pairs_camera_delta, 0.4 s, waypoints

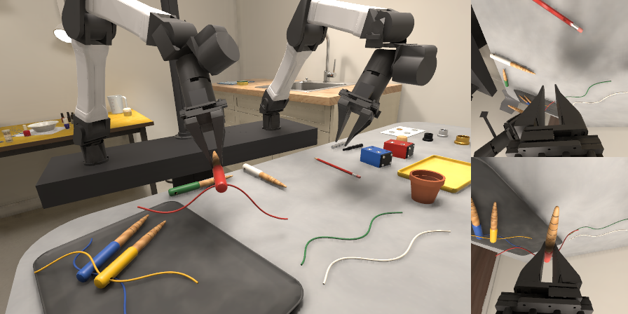R -37 12 515, 25 95 -19, 97 -25 6, 15. L 254 -41 633, -45 88 15, 78 47 -41, 20. Camera 312, -6 -94 -34

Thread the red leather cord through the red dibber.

R: position x=-53 y=+15 z=-28 rotation rx=+2.4 ry=+12.3 rz=+9.6 grip=-5 | L: position x=+0 y=+0 z=+0
